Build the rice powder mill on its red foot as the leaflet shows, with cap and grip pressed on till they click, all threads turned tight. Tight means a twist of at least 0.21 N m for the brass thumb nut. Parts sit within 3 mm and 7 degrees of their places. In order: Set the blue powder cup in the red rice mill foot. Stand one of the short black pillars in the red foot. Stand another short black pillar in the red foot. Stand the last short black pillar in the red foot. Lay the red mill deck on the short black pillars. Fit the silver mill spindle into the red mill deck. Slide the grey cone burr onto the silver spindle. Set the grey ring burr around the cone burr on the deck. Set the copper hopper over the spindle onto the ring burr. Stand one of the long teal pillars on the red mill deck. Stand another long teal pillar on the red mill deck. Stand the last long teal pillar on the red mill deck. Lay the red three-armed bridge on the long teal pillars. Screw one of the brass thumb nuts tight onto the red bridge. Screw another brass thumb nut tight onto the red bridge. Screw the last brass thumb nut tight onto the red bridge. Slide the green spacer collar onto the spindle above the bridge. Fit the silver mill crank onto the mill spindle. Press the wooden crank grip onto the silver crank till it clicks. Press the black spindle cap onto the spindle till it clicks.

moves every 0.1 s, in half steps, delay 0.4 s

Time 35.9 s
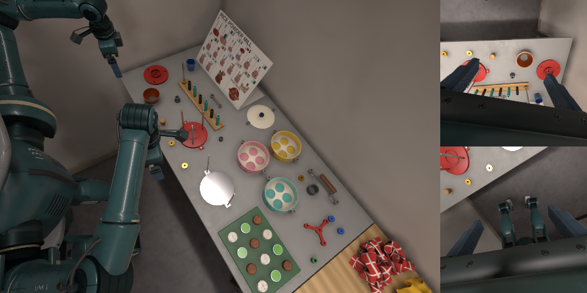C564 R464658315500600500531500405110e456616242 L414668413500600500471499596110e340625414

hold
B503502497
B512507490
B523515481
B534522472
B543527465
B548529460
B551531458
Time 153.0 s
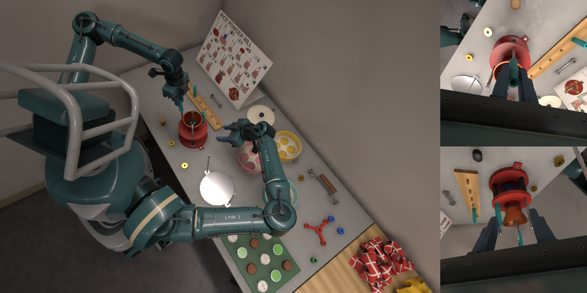C564 R516710367438571532455501411052e550658276 L471697394505600498547499588016e398641424

L502502500
hold
hold
L500520500
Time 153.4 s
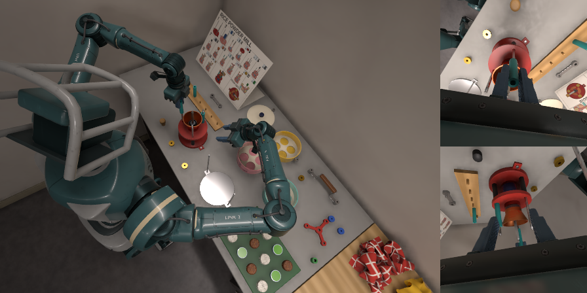C564 R516710367438571532455501411052e550658276 L471700394501600500547499589016e403641424

L500542500
L500562500
L500568500
L500562498
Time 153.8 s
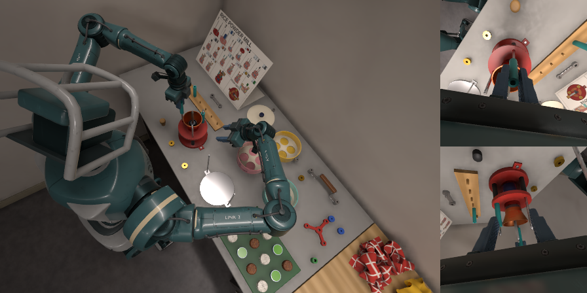C564 R516710368438571532455501411052e550658276 L471701394500600500546500589016e403642424

L500548500e508516501
L500530500
L500516500
L500508500
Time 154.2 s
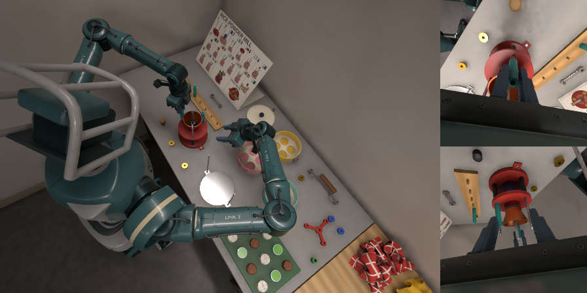C564 R516710368438571532455501411052e550658276 L471714394500600500546500589016e404649425

hold
hold
L500500500
hold
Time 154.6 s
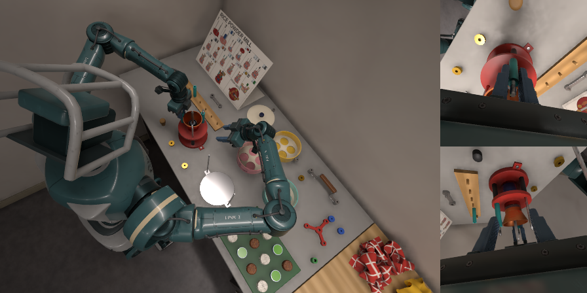C564 R516710367438571532455501411052e550658276 L471719394500600500546500589016e405650425

hold
hold
L500500500500500500510
L500500500500500500509
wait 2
L500490500
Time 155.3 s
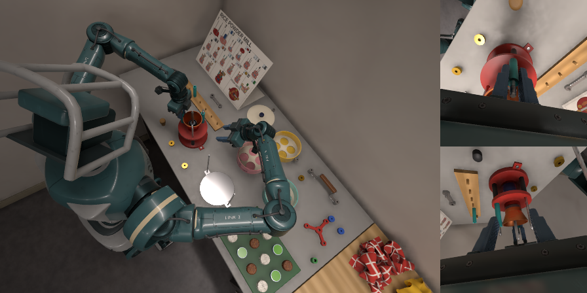C564 R516710367438571532455501411052e550658276 L471719394500600500546500589018e405650425

L500468500
L500442500
L500424500
L501422506500500500512
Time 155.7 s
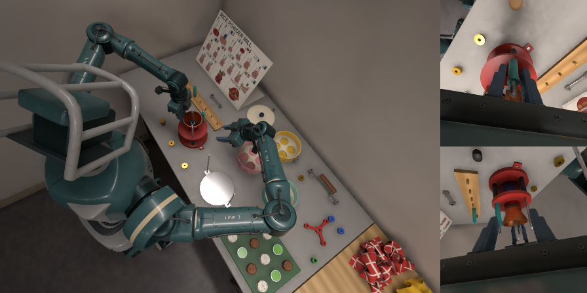C564 R516710368438571532455501411052e550658276 L471719394500600500546500589025e405650425

L505440515500498500500
L509468533500494500500e493484497
L516498562500490500500e496498501
L522520586500486500500e499514504
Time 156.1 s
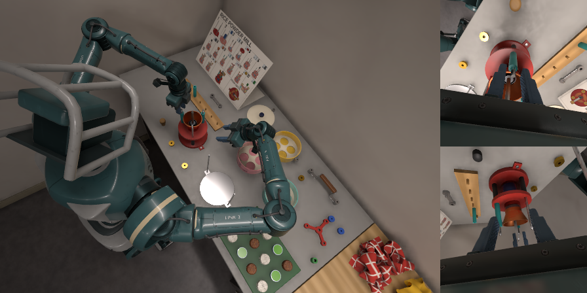C564 R516710367438571532455501411052e550658276 L472704395500600500546499589028e403644424

L524530599500482500500e505524505
L527530603500480500500e511522502
L527530605502482500500
L527532605502482500500
